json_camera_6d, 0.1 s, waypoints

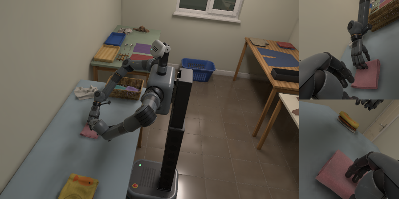R -425 187 1892, -13 91 39, -18 37 -91, 52, tips 17 12 123, 27 81 125, 6 81 124, -16 81 121. L -349 207 1607, -19 66 73, 40 73 -55, 28, tips 17 -24 124, 25 -68 125, 6 -69 124, -15 -69 121. Base. Camera 2098, 9 -82 -57
{"right": {"position": [-0.425, 0.187, 1.892], "rotation": [0.976, 0.190, -0.110, -0.175, 0.369, -0.913], "gripper": 0.052, "thumb": [0.017, 0.012, 0.123], "index": [0.027, 0.081, 0.125], "middle": [0.006, 0.081, 0.124], "ring": [-0.016, 0.081, 0.121]}, "left": {"position": [-0.349, 0.207, 1.607], "rotation": [0.895, -0.189, 0.404, 0.404, 0.728, -0.555], "gripper": 0.028, "thumb": [0.017, -0.024, 0.124], "index": [0.025, -0.068, 0.125], "middle": [0.006, -0.069, 0.124], "ring": [-0.015, -0.069, 0.121]}, "base": [0.000, 0.000, 0.000]}

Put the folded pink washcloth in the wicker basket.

{"right": {"position": [-0.426, 0.195, 1.896], "rotation": [0.977, 0.186, -0.104, -0.167, 0.370, -0.914], "gripper": 0.051, "thumb": [0.017, 0.013, 0.123], "index": [0.027, 0.080, 0.125], "middle": [0.006, 0.081, 0.124], "ring": [-0.016, 0.081, 0.121]}, "left": {"position": [-0.349, 0.206, 1.608], "rotation": [0.895, -0.189, 0.404, 0.404, 0.728, -0.555], "gripper": 0.027, "thumb": [0.017, -0.025, 0.124], "index": [0.026, -0.069, 0.124], "middle": [0.006, -0.069, 0.124], "ring": [-0.014, -0.069, 0.121]}, "base": [0.000, 0.000, 0.001]}
